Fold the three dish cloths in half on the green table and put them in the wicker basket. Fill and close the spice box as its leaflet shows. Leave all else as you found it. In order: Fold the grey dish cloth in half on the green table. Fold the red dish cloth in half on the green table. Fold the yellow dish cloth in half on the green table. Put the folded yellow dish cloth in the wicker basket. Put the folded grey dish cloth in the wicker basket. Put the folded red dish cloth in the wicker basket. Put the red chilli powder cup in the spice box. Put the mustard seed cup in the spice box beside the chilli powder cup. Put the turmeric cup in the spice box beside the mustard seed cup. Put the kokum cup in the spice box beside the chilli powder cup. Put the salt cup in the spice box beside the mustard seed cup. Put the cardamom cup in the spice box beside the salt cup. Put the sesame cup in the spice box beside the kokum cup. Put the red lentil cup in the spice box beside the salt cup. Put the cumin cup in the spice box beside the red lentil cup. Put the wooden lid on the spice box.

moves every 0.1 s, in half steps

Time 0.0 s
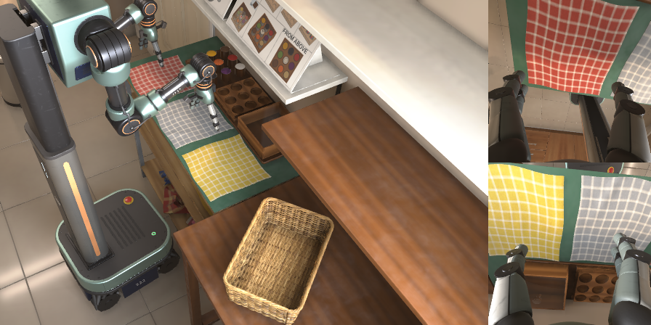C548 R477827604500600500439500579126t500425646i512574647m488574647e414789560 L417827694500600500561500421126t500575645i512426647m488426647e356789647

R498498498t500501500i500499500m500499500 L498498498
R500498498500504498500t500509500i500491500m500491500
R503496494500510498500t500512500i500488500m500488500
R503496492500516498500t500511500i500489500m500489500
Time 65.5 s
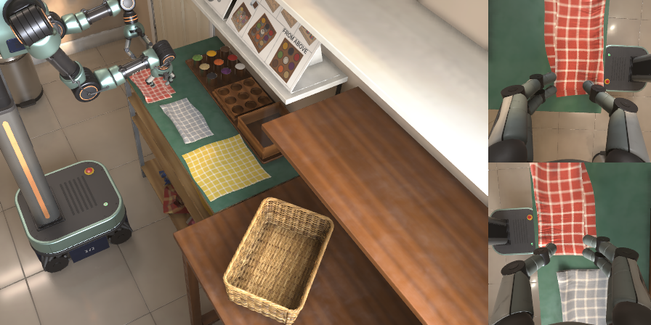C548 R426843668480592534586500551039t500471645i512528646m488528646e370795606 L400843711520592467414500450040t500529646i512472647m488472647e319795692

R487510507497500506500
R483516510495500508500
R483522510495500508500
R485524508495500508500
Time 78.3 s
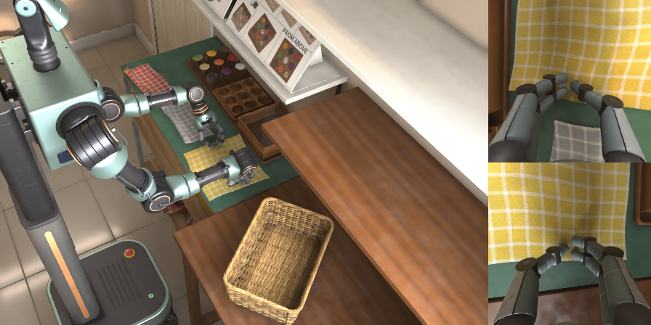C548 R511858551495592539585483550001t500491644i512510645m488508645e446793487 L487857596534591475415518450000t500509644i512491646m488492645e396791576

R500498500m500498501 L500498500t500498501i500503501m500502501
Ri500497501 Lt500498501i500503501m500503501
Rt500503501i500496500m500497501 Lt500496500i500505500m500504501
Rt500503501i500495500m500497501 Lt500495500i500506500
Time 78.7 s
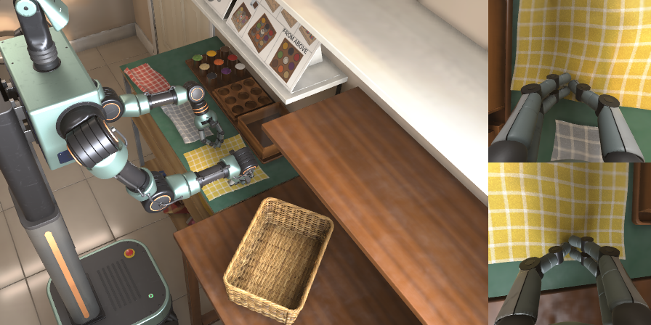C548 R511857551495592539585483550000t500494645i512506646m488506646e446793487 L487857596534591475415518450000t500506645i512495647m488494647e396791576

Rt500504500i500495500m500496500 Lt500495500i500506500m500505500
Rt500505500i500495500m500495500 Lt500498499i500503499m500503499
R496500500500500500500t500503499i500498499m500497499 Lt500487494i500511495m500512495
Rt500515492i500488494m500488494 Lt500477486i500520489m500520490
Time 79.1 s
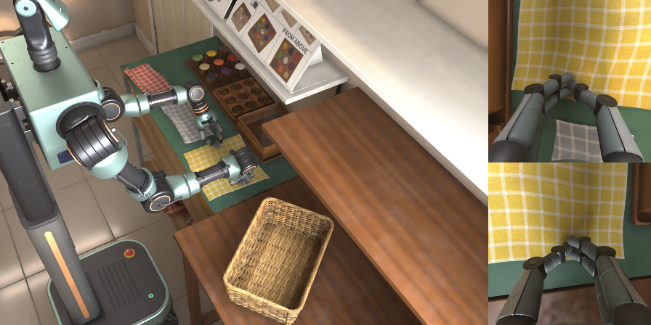C548 R511857551496592539585482550000t500495646i512504647m488505647e446793487 L487857596534591475415518450000t500504646i512497647m488495647e396791576

R496502500t500526483i500479488m500479488 Lt500470478i500526484m500527484
Rt500531478i500474485m500474485 Lt500472480
hold
Rt500525482i500478487 Lt500477483i500520488m500521487
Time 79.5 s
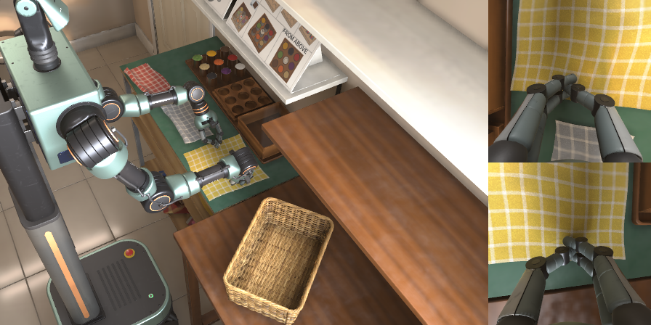C548 R511857551496592539585483550000t500503642i512498644m488500645e446793487 L487857596534591475415518450000t500498642i512503644m488500645e396791576

R498496498m500479488 L496498500
R498490498 L496490500
R498484500t500522484i500482489m500481489 L498484500t500478484i500518488m500520488
R500482500t500510492i500492494m500491494 L500482498t500489492i500508494m500510494
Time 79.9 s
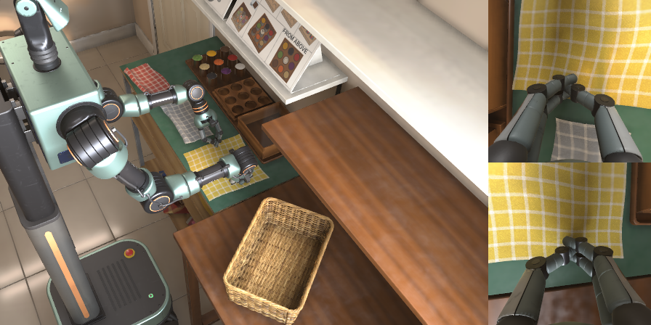C548 R511856551495592539585483550000t500503642i512498644m488499644e446794486 L487856596534591475415517450000t500498642i512503644m488501645e396791576

R498484500t500497500i500503500m500502500 L500484498t500502500i500497500m500499499
R498488500t500480503i500518502m500517502 L500488500t500519503i500482502m500483502
R498492502498500504500t500488503i500510503m500509502 L500492502498500504500t500512503i500489503m500491502
R496494504491500513500t500480504i500517503m500516503 L504494504493500513500t500520504i500482503m500484502
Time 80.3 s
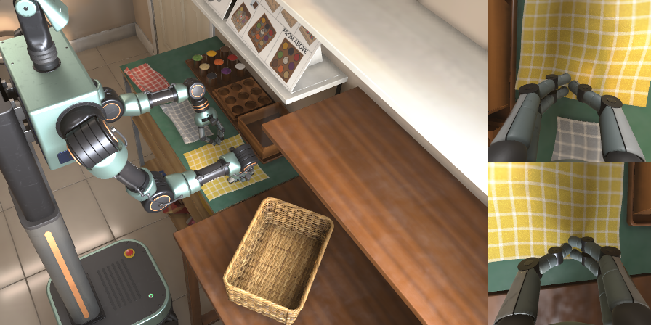C548 R511854551493592538585486551000t500492644i512508646m488509646e446793487 L487854596532591473415515449001t500509644i512492646m488490646e396791576

R494494503488500519500t500478503i500520502m500519502 L507494509488500519500t500521502i500479502m500482501
R496496504493500513500t500475500i500525500m500524500 L505496507493500513500t500524500i500475500m500476500
Rt500474500i500527500m500527500 Lt500526500i500473500m500473500
R496496498t500476500i500525500m500525500 Lt500523500i500476499m500476499
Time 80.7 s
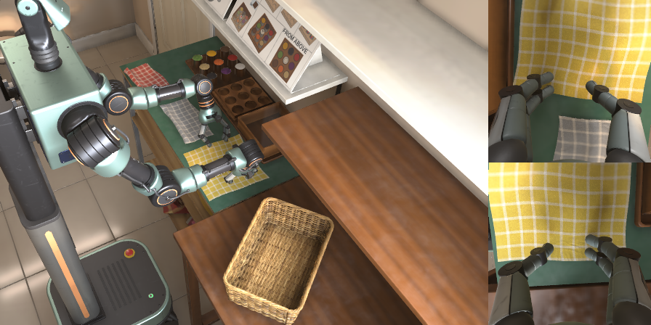C548 R510854552486593533586495551048t500466646i512532647m488531647e451791490 L488853597524592469414505449048t500534645i512468647m488468647e402787581

L496496496
Rm500509499
Ri500503499m500503499
hold
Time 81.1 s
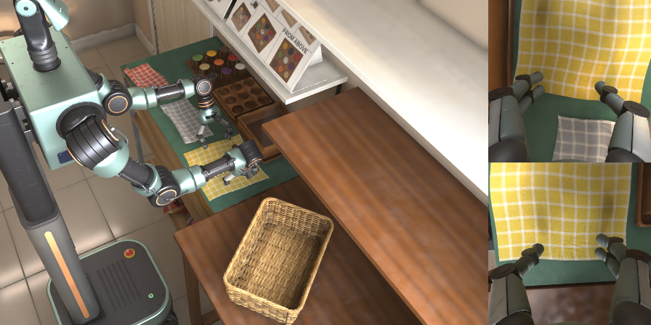C548 R510853552486593533586495551080t500451646i512548647m488548647e451791490 L488853597524592469414506449078t500548645i512452646m488453646e402787581

hold
hold
hold
hold
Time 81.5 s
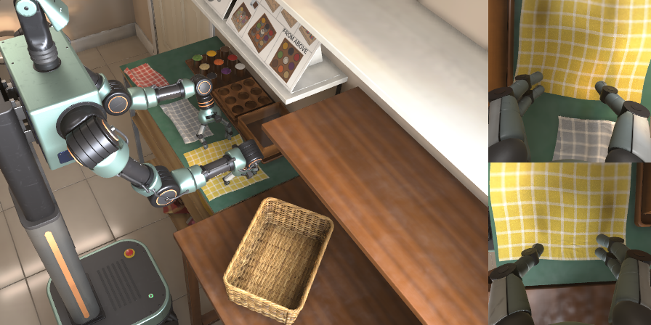C548 R510853552486593533586495551080t500451646i512548646m488548647e451791490 L488853597524592469414506449079t500549645i512452646m488453646e402787581

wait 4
R498500500 L498500500
R498506500 L498506500
R498512500 L498510500
R498514498 L498512500
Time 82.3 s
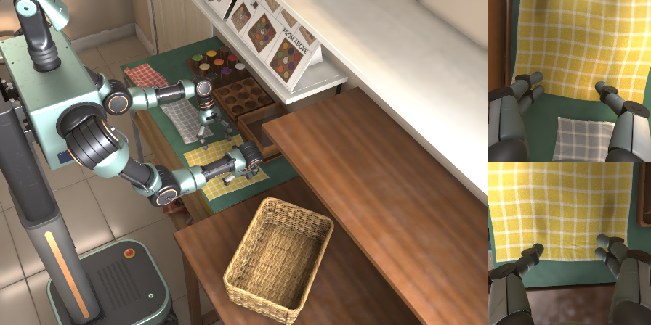C548 R510855552486593533586495551080t500451646i512548646m488548647e451791490 L488855597524592469414506449079t500549645i512452646m488453646e403786581

R498514498 L498514500
R498510500 L498512500
R496508500 L498508500
hold
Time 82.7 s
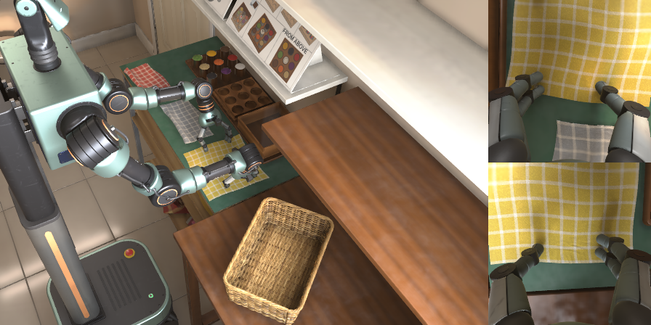C548 R510857552486593533586495551080t500451646i512548646m488548647e451790490 L488857597524592469414506449079t500549645i512452646m488453646e403786582

hold
hold
Rt500503500i500498500m500499500 Lt500499500i500501500m500501500
Rt500507500i500495500m500495500 Lt500498500
Rt500512499i500492500m500492500
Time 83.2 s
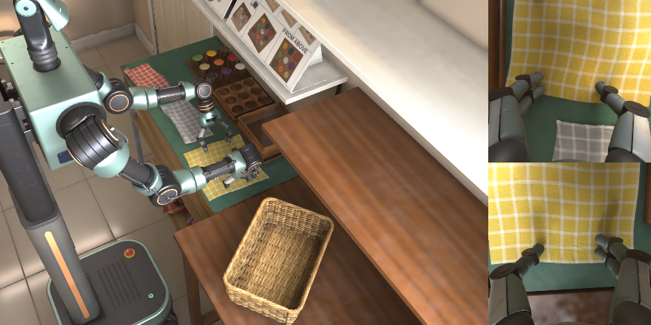C548 R510857552486593533586495551075t500453646i512545646m488546647e451790490 L488857597524592469414505449078t500548645i512453646m488453646e403786582

Rt500516499i500489500m500488500 Lt500499500
Rt500522497i500484499m500483499 Lt500493500i500505500m500506500
Rt500514498i500488499m500486499 Lt500484499i500512500m500513500
Rt500487501i500508500m500506500 L498500500500500498500t500474497i500519499m500519499
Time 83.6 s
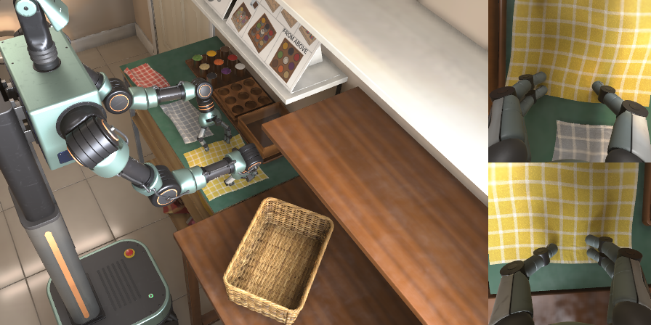C548 R510857552486593533586494551043t500473644i512531646m488535646e451790490 L488858597524592469414505449069t500544645i512457646m488457646e403786582

Rt500489502i500506501m500503501 Lt500481498i500514499m500515499
R498500498500500500500t500485502i500511501m500511501 Lt500508501i500495500m500496500
Rt500492500i500505500m500511500 Lt500517502i500489501m500489501
Rt500492500m500511500 Li500489501m500487501
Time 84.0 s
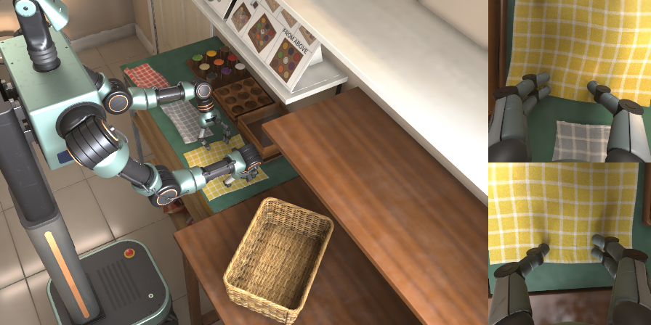C548 R510857552486593534586494551067t500459645i512542647m488544647e451790490 L488857597525592469414506449060t500538645i512461647m488460646e403786582

Rt500495500i500500499m500503500 Lt500505501i500499500m500493501
Ri500499500m500497500 Lt500505500i500499500m500496500
R496500498500500498500m500495500 Lm500498500
Lt500505500
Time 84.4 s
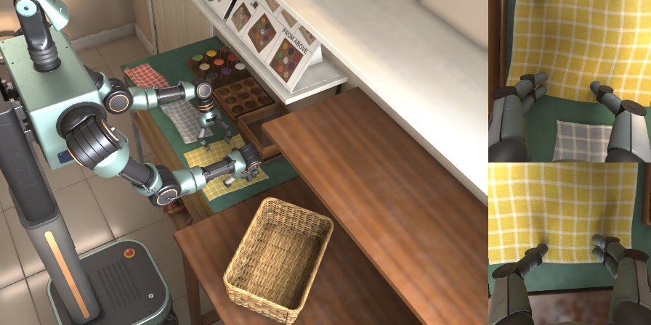C548 R510857552487593534586494551068t500457645i512541646m488543647e451790490 L488857597525592469414506449066t500541645i512459647m488456647e403786582

Rt500501500i500498500m500497500 Lt500501501i500502500m500502500
Rt500504500i500497500m500498500 L498500498500500498500t500493500i500505500m500505500
Rt500512499i500491499m500492499 Lt500484498i500512499m500512499
Rt500520497i500485498m500486498 Lt500476495i500517497m500517498
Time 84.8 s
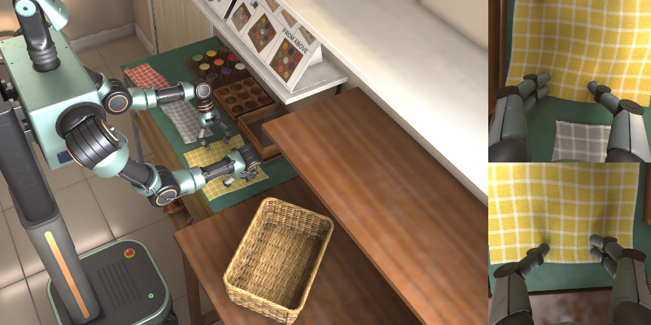C548 R510858551487593533586494551056t500463645i512536646m488538646e451791490 L488858597525592469414507449050t500532644i512466646m488463646e403786582

Rt500524495i500483497m500482497 Lt500502500i500499500m500502500
Rt500494501i500504501m500502501 Lt500511502
Ri500510502m500508502 Lm500494501
Rm500512502 Lm500494501
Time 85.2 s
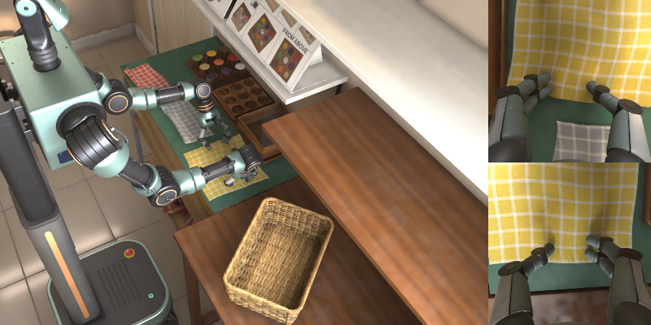C548 R510857551487593534586494551051t500466645i512534647m488534646e451791490 L488857597526592469414507449054t500535645i512464646m488463646e402786582

R498500500t500492501m500511502 Lt500505501m500497501
Rm500508501 Lt500505501m500499500
R498498500t500495500m500505500 L498498500t500506501
Rt500495500 Lm500501500
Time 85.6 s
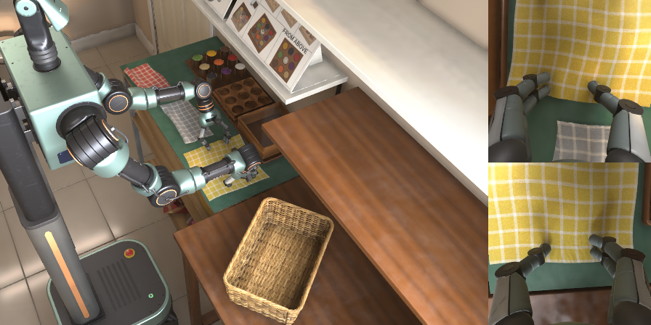C548 R510857552487593534586494551059t500462645i512537647m488540647e451791490 L488857597525592469414507449057t500537645i512463646m488462647e403786582

Lt500506500
Rm500500499
Rm500497500
Rm500496500
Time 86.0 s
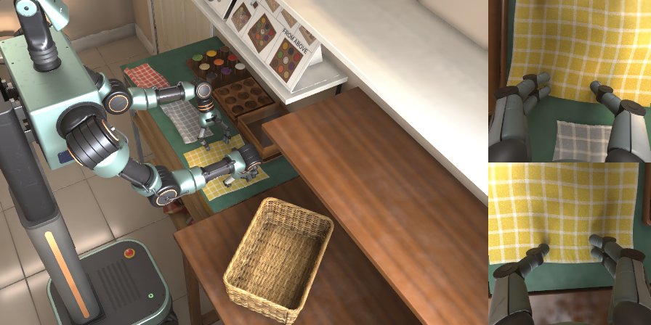C548 R510857552487593534586494551062t500460645i512537647m488541647e451791490 L488857597525592469414507449060t500541645i512463646m488463647e403786582

R498500498t500499501m500496500 L498502498t500502500
R498502500t500500501 L498502498502500498500t500501500
R498502502500500498500 L496502502
R495502506 L493504505t500498500i500502500m500503500
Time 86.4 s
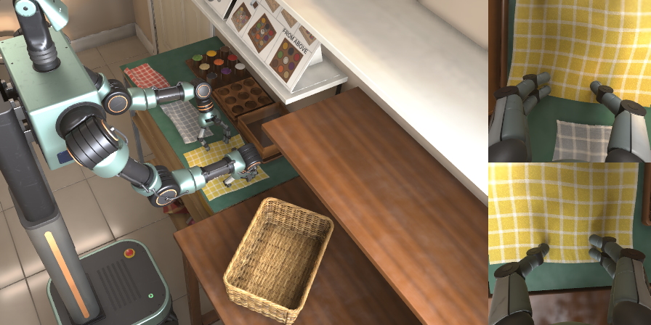C548 R510857552487593533586494551061t500460646i512537647m488538647e451791490 L488857597526592470414507449060t500541645i512463646m488463647e402787582

R493502509t500501500 L493504509i500499500m500499500
R491504511 L493504511i500499500m500499500
R491504511t500501500 L493504513t500498501
R491502513t500501500 L491504513
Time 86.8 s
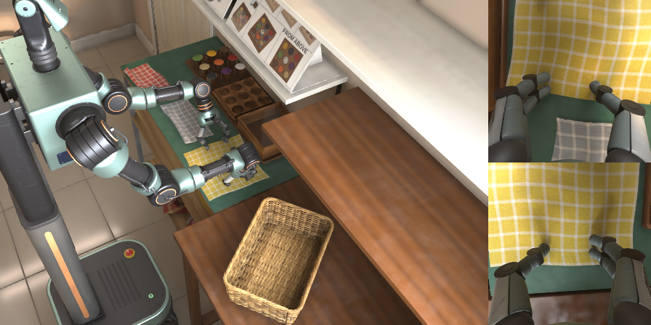C548 R509857553487593533586494551060t500460646i512537647m488538647e450790491 L487857598526592469414507449059t500539645i512463646m488463647e402787582

R491502513t500501500 L491504513
R493502513 L491504513
R493502511t500501500 L491504513
R493502511t500501500 L491504511
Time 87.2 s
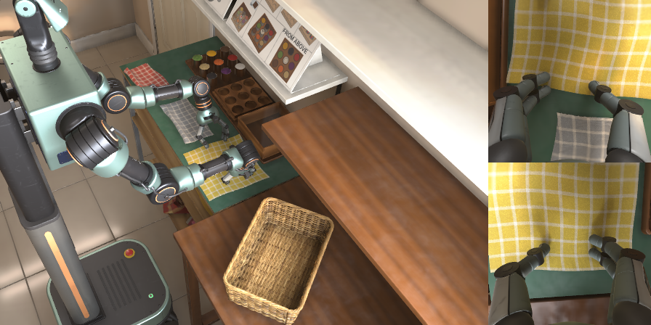C548 R508857555487593533586494551060t500461645i512537647m488538647e450790492 L486857600526592469415507449058t500538646i512463646m488463647e401787584

R493502507 L493504509
R495502506502502500500
R496502504t500501501
L496504504
hold
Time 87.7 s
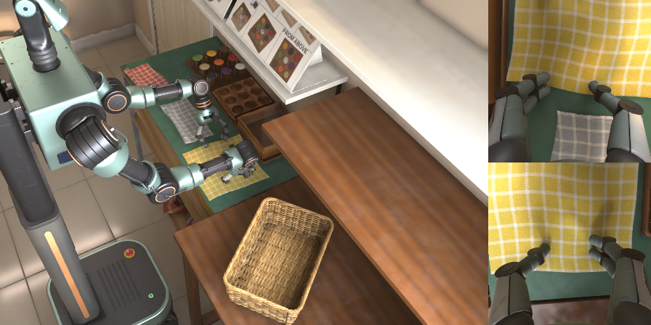C548 R508857555487593534586494551059t500462646i512537647m488538647e450790493 L486857601526592469414507449058t500538646i512463646m488463647e401787584

Rt500501500
R496502502 L496502504t500501499
R496492502 L496494504
R496482502 L496486504
R498480502498500498500 L498478500
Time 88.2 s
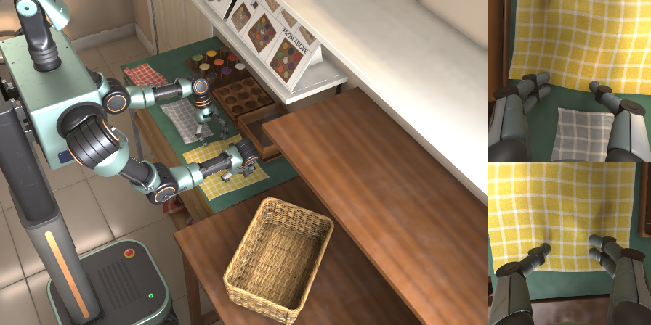C548 R508856556487593534586494551058t500462646i512537647m488538647e449791493 L485856602526592470414507449059t500539645i512463646m488463647e400788584

R498484498496500498500t500496500i500504500m500503500 L498478496t500503500i500497500m500497500
R498490496492500495500t500494500i500506500m500505500 L501484494502500500500
R498494496489500495500 L501488494
R499496494485502494500 L501490490
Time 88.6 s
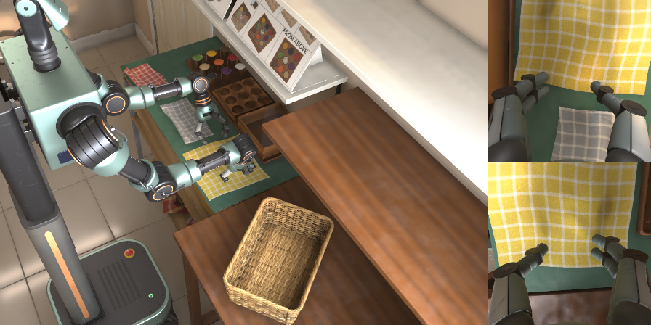C548 R508854555490596527586494551068t500457646i512542647m488542647e447790494 L486853600526592471414508449064t500541645i512460646m488460647e400788582

R499496490485502492500 L501492488502500502500
R499496488485500492500 L502492486
R500496486485500494500 L502492484
R500498486483500494500 L502494486
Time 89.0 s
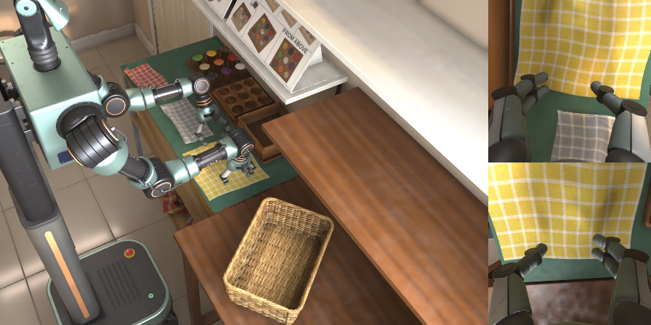C548 R508854552495599516586496551069t500456646i512543647m488542647e446790497 L486852597525593471414507449064t500541645i512460646m488460647e400788580

R499498490485500494500 L501494488502500502500
R499498494485502494500 L501494492
R498500496487502494500 L501494494
R496508498490500495500 L498496498502500500500
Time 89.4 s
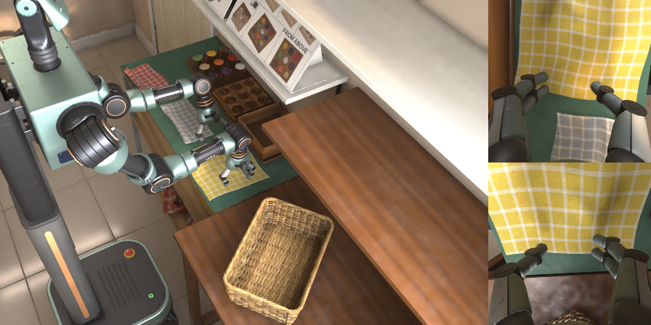C548 R508854551499600505586498551069t500456646i512543647m488542647e444789500 L487851596524593472414507449064t500541645i512460646m488460647e401788578

R496518500492500495500 L498496498502500502500
R498524500492500497500 L498496498502500502500
R500522500494500497500
R498512500
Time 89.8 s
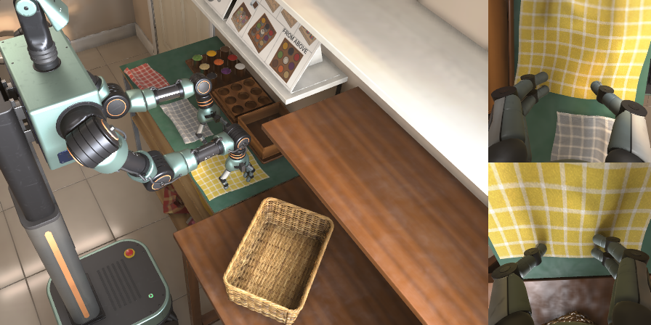C548 R508858551501600500586499551069t500455645i512543647m488542646e445788502 L487850596523594473414506449064t500541645i512460646m488460647e402788578

hold
Rm500502500 L500498500
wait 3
Rt500505500i500497500m500497500
Rt500513499i500490500m500490500
Rt500522497i500484498m500484498
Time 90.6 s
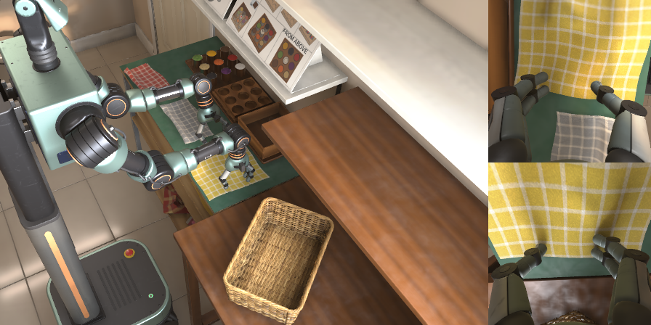C548 R508858551501600500586499551067t500457645i512542647m488540646e445788502 L487850596523594473414506449064t500541645i512460646m488460647e402788578

Rt500523496i500482498m500483498
Rt500522495i500481497m500483497
Rt500511498i500487498m500489499
R494504495t500503501i500490499m500494500
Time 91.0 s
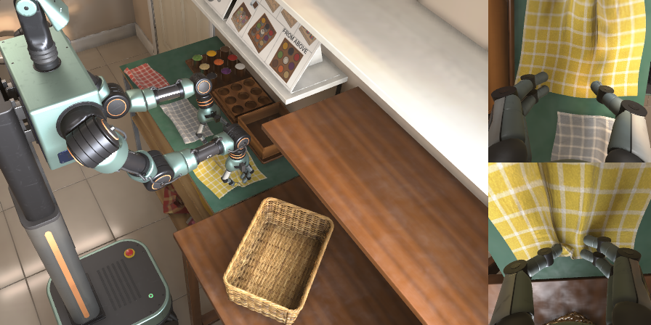C548 R509858551502600501586498551026t500482641i512527645m488523644e445788502 L487851596523594473414506449064t500541645i512460646m488460647e402788578

Rt500498502i500494500m500497501
Rt500497502m500499501
Rt500494502i500499501m500503501
Rt500488502i500505501m500509501
